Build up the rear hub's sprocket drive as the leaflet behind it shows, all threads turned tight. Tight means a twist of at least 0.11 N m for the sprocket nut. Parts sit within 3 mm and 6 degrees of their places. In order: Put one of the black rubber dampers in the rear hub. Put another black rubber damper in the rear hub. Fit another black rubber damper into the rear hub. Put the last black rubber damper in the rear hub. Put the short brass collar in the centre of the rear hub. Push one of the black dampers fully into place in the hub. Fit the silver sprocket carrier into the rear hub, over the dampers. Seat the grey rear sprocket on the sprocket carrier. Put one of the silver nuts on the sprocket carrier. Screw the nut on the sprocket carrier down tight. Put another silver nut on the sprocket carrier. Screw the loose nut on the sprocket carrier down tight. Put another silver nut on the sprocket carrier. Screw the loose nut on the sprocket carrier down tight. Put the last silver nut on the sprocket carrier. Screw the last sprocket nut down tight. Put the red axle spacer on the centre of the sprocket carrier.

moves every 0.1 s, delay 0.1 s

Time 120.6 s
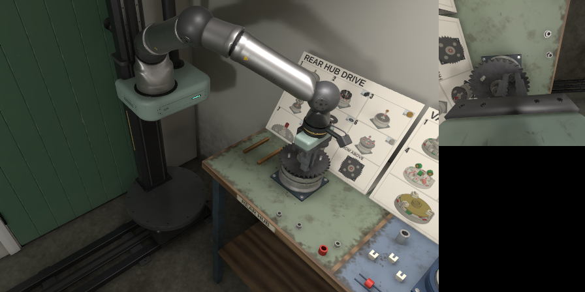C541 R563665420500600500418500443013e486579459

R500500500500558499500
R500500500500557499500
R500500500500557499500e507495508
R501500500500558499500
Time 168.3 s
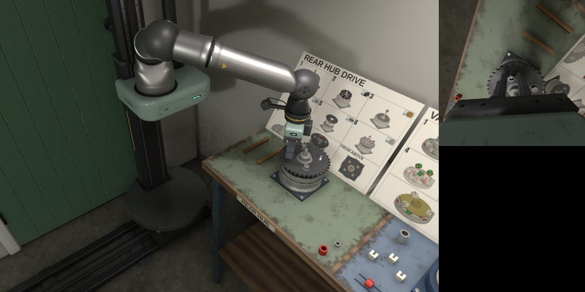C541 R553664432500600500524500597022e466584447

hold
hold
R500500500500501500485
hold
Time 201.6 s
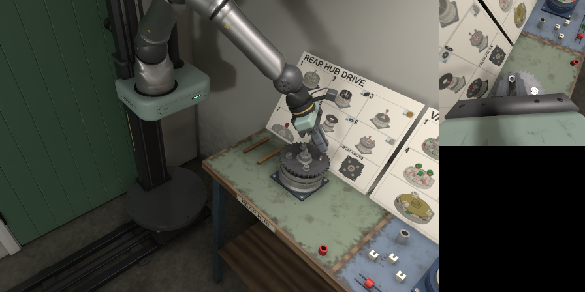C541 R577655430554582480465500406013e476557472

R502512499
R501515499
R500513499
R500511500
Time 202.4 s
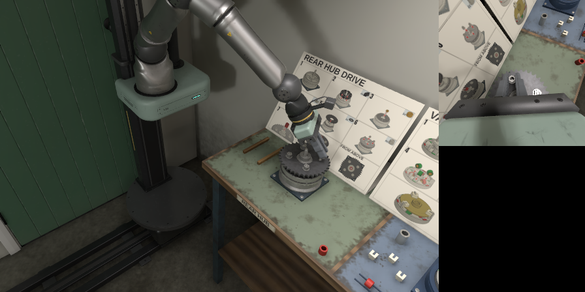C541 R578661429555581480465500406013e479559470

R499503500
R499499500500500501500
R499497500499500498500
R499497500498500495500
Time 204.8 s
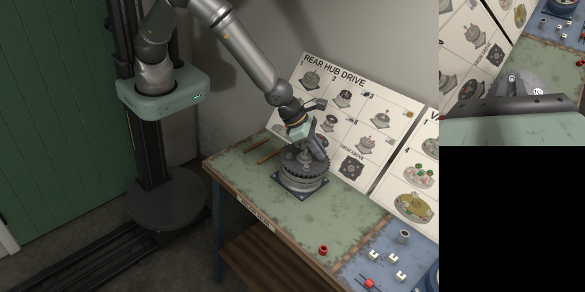C541 R577662430561576477465500406013e478559471

R500500500499500500510
R500500500499500500509
hold
hold
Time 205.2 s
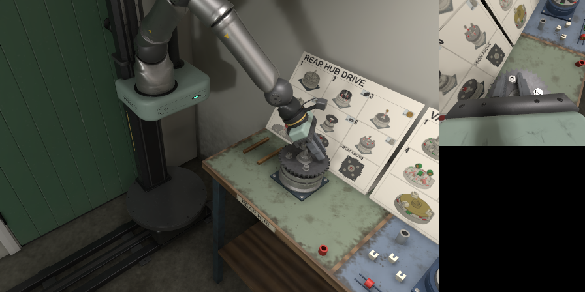C541 R577662430561576477465499406022e479558471

R501501501501497501500
R501502502502491504500
R500503502502482509500
R500502504502471513500
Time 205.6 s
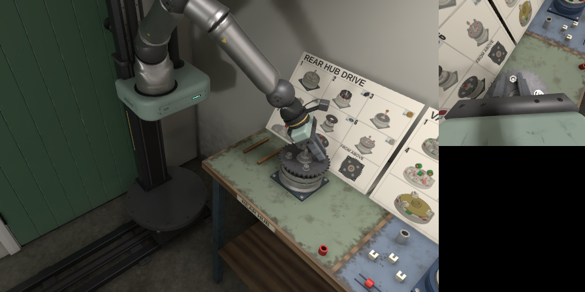C541 R577663430559579484475499403022e476561467

R500501504500462517500
R499502503498456520500
R498502503494453521500
R498502502490452520500
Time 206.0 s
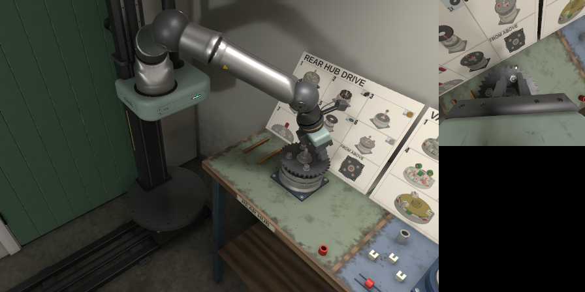C541 R577663431541591509525499403022e471579451

R498501500487453518500
R499501498484453516500
R499501497484451511500
R501500498489450505500
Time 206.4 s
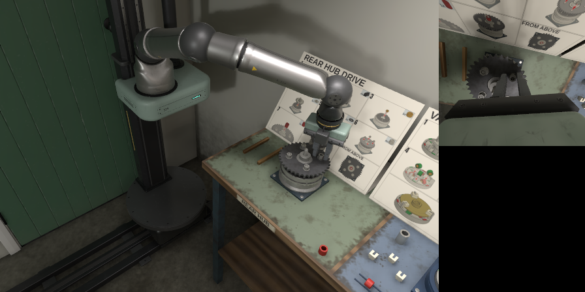C541 R576664430504600506588499453022e488588455

R501500498494449502500e502506499
R501501500498448501500
R500501500499447500500
R500500500500447500500
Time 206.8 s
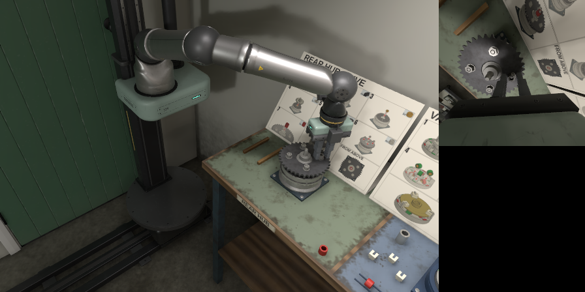C541 R576664430500600500598500520022e490591455

R500500500500450500500
R500501500500454500500e497508495
R500501500500463500500
R500500500500476500500
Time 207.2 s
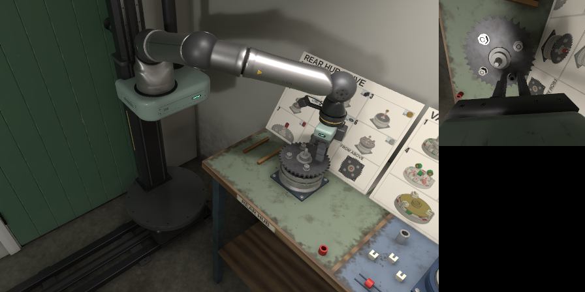C541 R576664430500600500551500586022e489593453

R500500501500487500500
R500500500500495500500
hold
R500500500
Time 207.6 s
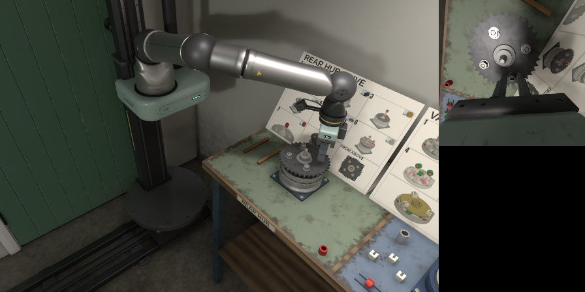C541 R576664430500600500535500594022e489594453

hold
R500500500500500500485
hold
hold
hold
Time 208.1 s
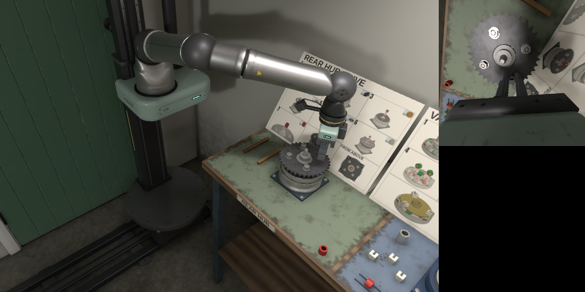C541 R576664430500600500535500594013e489594453

R500500500500506500500
R500500500500517500500
R500500500500532500500
R500500500500545500500e501497502
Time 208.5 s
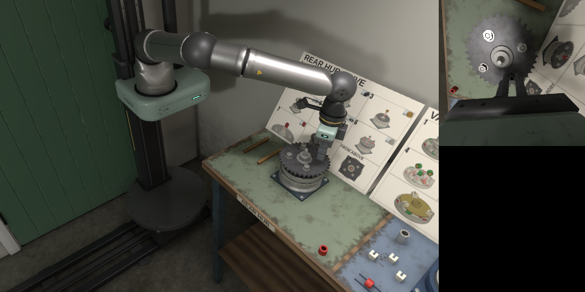C541 R576664430500600500552500586013e489594453

R500500500500552499500
R500500500500554499500
R500501500500555500500
R500501500500555500500
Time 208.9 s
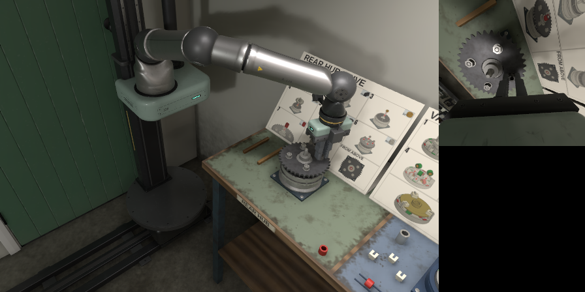C541 R576664430500600500597500523013e490591455

R500500500500555499500
R500500500500554499500e502494504
R500500500500554499500
R500500500500555499500
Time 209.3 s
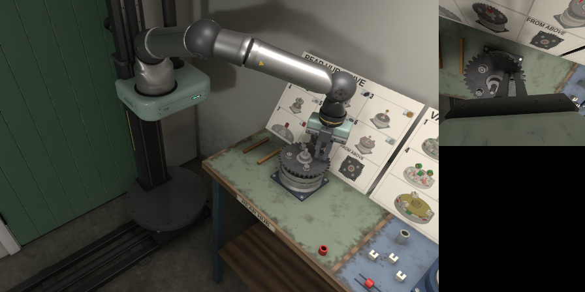C541 R576664430500600499582500443013e491587458

R500500500500555500500
R500500500500555500500
R500500500500555499500e503494505
R500500500500555499500
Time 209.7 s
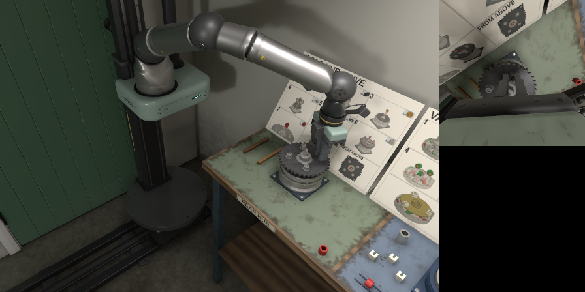C541 R576664430500600499512499401013e494584461

R500500500500555499500
R500500500500555500500
R500500500500554500500
R500500500500554499500e505495507
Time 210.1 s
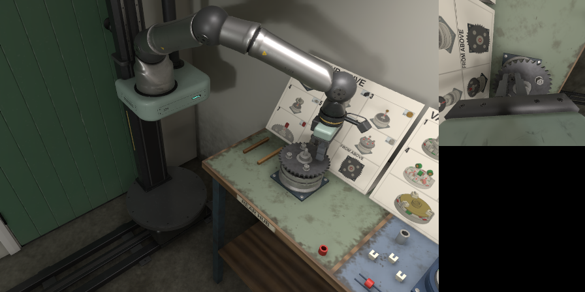C541 R576664430500600500434499425013e496581465

R500500500500555499500
R500500500500555499500
R500500500500555499500
R500500500500555500500
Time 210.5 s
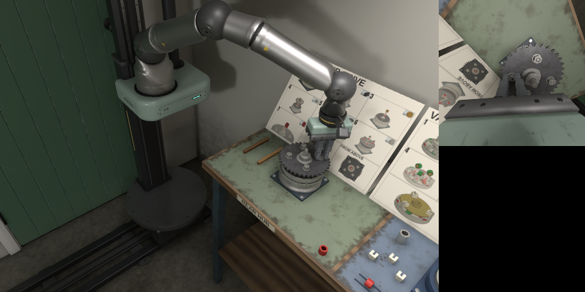C541 R576664430500600499400500499013e498579469

R500500499500555500500e505498507
R500500500500555499500
R500500500500554499500
R500500500500554499500
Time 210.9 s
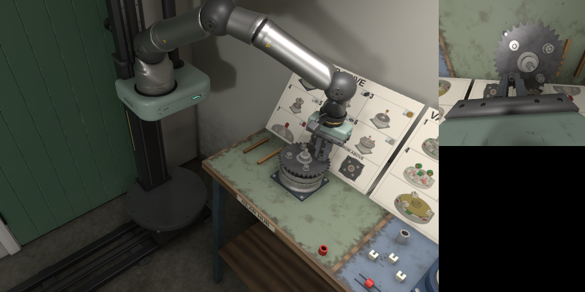C541 R576664430500600500433500574013e501577472

R500500500500555499500
R500500500500555500500
R500500500500548500500
R500500500500537499500e502499504
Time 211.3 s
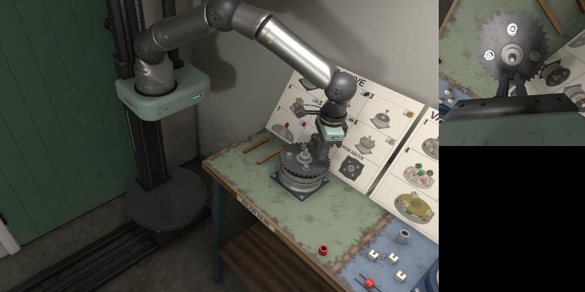C541 R576664430500600500509500600013e504576477

R500500500500524499500
R500500500500510500500
hold
hold
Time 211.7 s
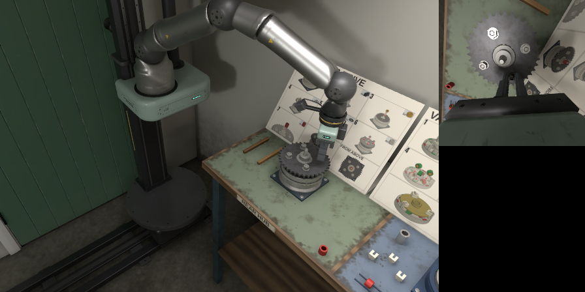C541 R576664430500600500538500593013e505576479

R500500500500500500510
hold
hold
hold
R500500500500498500500
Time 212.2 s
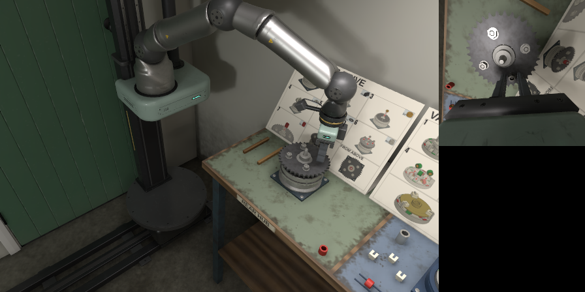C541 R576664430500600500538500593023e505576479

R500500500500487500500
R500500500500474500500
R499500500500460500500
R500500500500448500500
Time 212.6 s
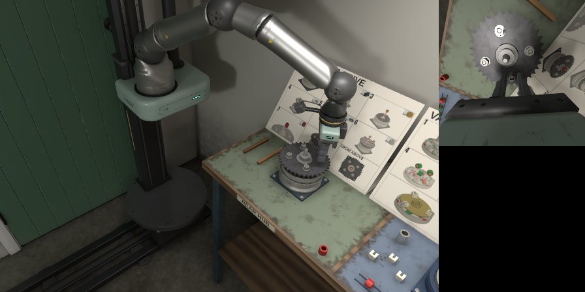C541 R576664430500600500518500598023e505576478

R500500499500443500500
R500500500500441501500
R500500500500441501500e492504488
R500500500500442500500
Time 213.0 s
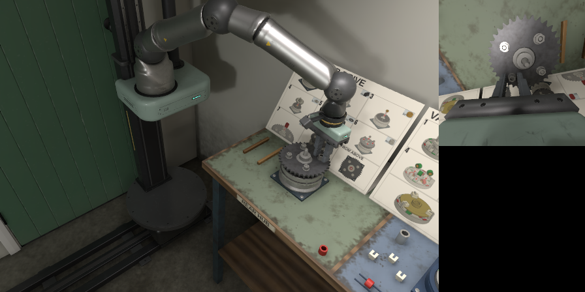C541 R576664430500600500438500579023e502577474

R500500500500442500500
R500500501500442501500
R500500500500442501500e493506489
R500500500500442500500
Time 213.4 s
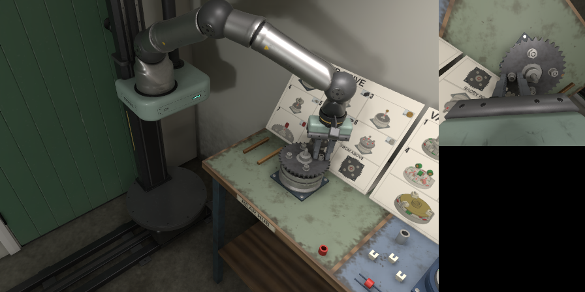C541 R576664430500600500400500501023e499579469

R500500500500442500500
R500500500500441500500
R500501500500441501500
R500501500499442501500e494509490
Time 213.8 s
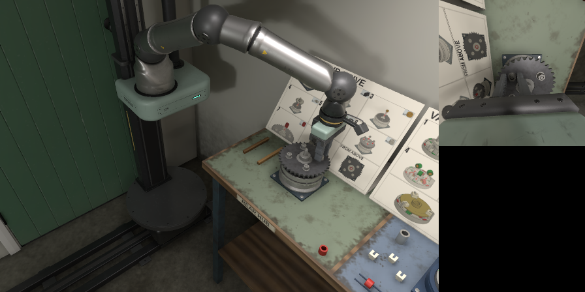C541 R576664430500600500437500423023e496581465

R501500501499442500500
R500500500500442500500
R500500500500442501500
R500500500500441501500
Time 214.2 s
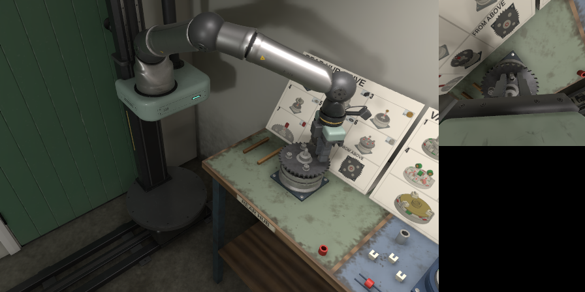C541 R576664430500600500521500402023e493584461

R500500500500441500500e495509491
R500500500500442500500
R500500500500442500500
R500500500499441500500
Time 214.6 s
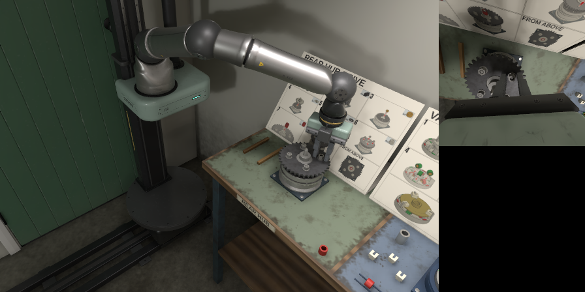C541 R576664430500600500589500455023e491588457

R500500499499441501500e496510493
R500500501500442501500
R500501500500442500500
R500500500500444500500
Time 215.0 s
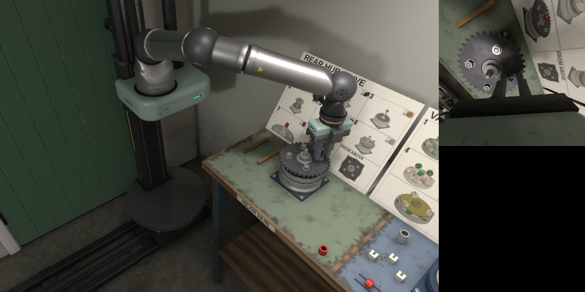C541 R576664430500600500591500542023e490592455

R500500500500454501500
R501500500500467500484
R500500500500482500500
hold
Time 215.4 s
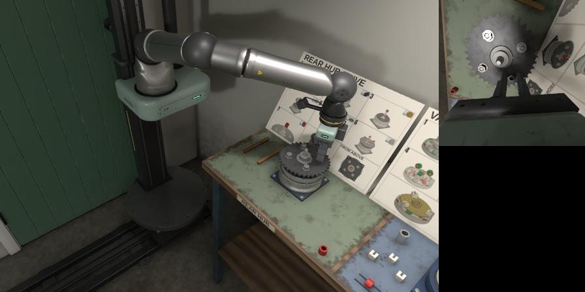C541 R576664430500600500547500588021e489594453

hold
R500500500500502500500
R500500500500513500500e499502499
R500500500500526500500
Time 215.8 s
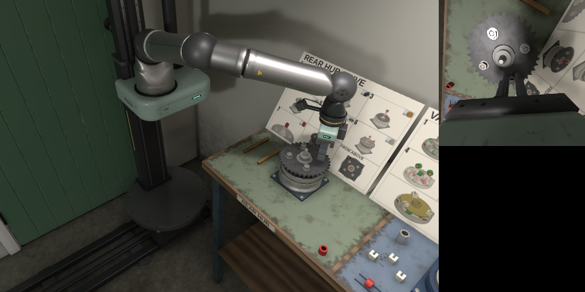C541 R576664430500600500538500593013e489594453

R500500500500541499500
R500500500500553499500
R500500500500557500500
R500501500500558500500e503494505
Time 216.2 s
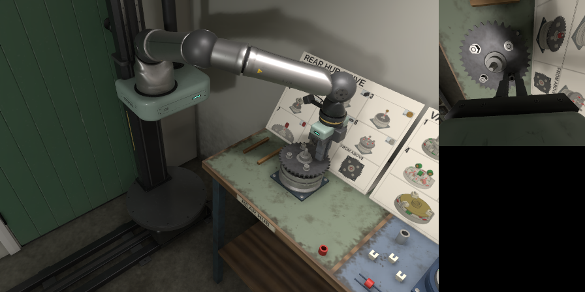C541 R576664430500600500583500555013e490592454

R500500500500558499500
R500500500500558499500
R500500500500559500500
R500500500500559500500e503494506
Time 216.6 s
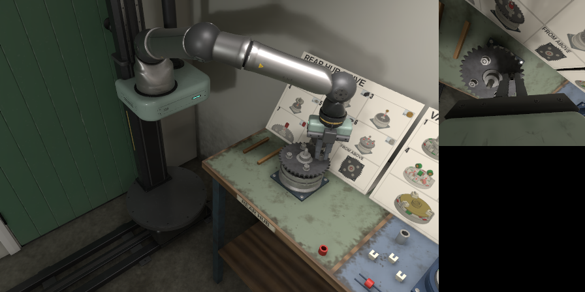C541 R576664430500600500595500470013e491588457

R500500500500558499500
R500500500500558499500
R500500500500558499500
R500500500500559499500
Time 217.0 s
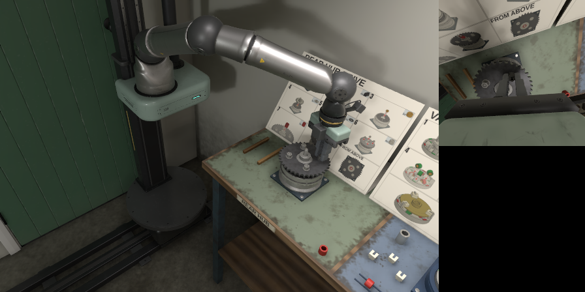C541 R576664430500600500536500407013e493585460

R500500500500559500500e505495507
R500500500500558500500
R500500500500558499500
R500500499500558499500
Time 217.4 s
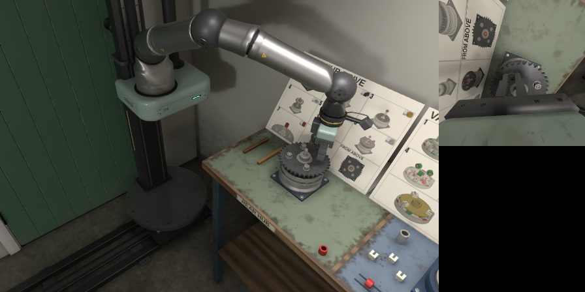C541 R576664430500600500449500414013e495582464

R500500499500558499500
R500500500500559500500
R500500500500559500500e505497507
R500500500500558499500
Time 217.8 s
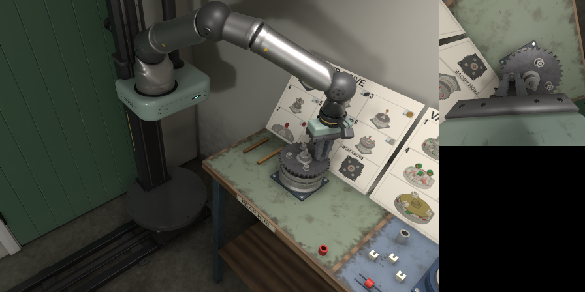C541 R576664430500600500401500486013e498579469

R500500500500558499500
R500500500500559499500
R500500500500559499500
R500500500500558499500
